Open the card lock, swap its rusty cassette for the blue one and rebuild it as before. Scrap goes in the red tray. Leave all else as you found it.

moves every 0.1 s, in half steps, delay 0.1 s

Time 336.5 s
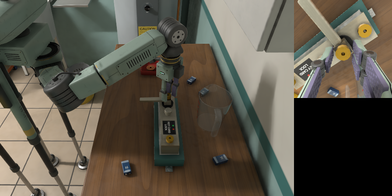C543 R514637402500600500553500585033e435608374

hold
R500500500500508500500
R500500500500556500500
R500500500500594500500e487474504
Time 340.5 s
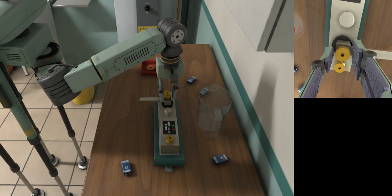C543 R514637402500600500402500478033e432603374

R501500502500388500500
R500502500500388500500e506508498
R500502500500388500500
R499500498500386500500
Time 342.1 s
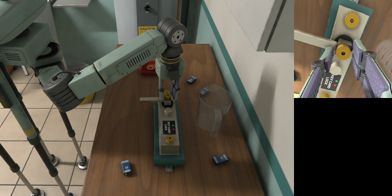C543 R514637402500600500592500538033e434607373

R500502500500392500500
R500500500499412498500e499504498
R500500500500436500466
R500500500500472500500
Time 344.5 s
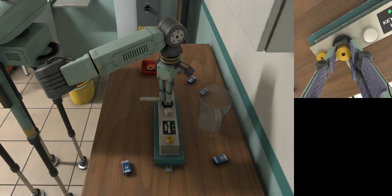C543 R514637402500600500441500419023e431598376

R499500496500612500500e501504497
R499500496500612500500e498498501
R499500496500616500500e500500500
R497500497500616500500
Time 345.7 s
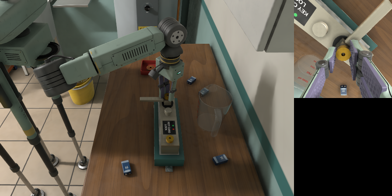C543 R514637402500600500434500575023e430597377

R499500498500538500500
R497500499500532500500
hold
hold
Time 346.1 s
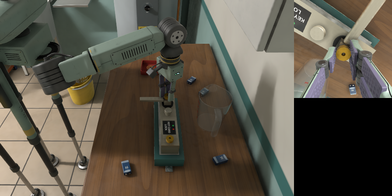C543 R514637402500600500448500586023e429595377

hold
R499498498501502502513
Re504506499
hold
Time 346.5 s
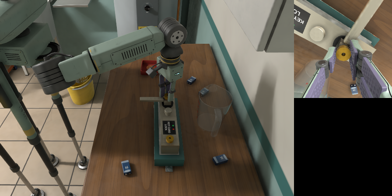C543 R514637402500600500450500586025e429595377

hold
hold
hold
R501492502
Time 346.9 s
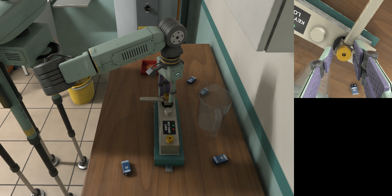C543 R514637402500600500450499587036e430596377

R501476502
R494460500499494498540
R483454499499482498540
R461456502500466500540
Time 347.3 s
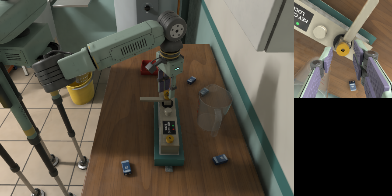C543 R513631402500600500447500585039e429594378

R434458504500448500540
R417464503500438500540
R415472501501438502500e445510471
R427478502499446503500e462522472
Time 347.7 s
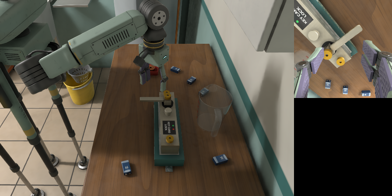C543 R499622402501600500420501559071e420592375

R448486501501460502500e478524477
R469492501501478502500e490516486
hold
hold
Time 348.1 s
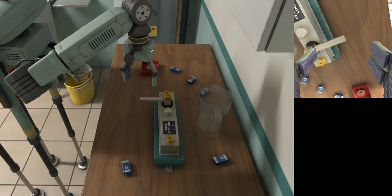C543 R489620403500600500407500538089e414596370

hold
R500500500
hold
hold
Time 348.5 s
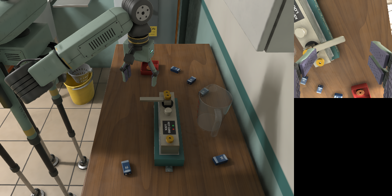C543 R489620403500600500407500538089e414596370

hold
hold
hold
hold
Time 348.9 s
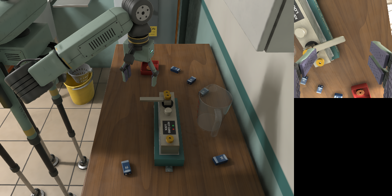C543 R489620403500600500407500538089e414596370

hold
hold
hold
hold
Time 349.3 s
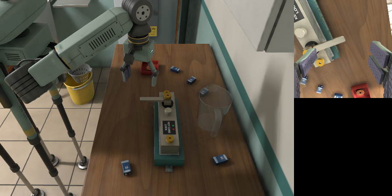C543 R489620403500600500407500538089e414596370

done
